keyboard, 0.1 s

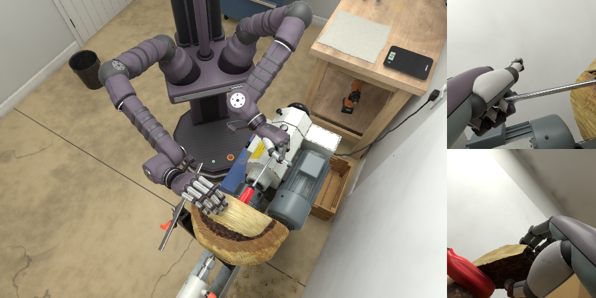R -34 764 241, 74 22 -63, 21 -97 -10, 43, tips 15 13 140, 21 71 140, 4 71 141, -13 71 136, -28 74 121. L 147 852 385, 21 74 -64, -76 54 37, 0, tips 59 -114 86, 22 -40 57, 5 -38 54, -12 -35 47, -28 -40 53. Camera 2053, -3 88 48, 100 3 0

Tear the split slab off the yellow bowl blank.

R> x5 index 0 -2 0 middle 0 -2 0 ring 0 -2 0 little 0 -2 0 L> d1 r1 w1 i2 l1
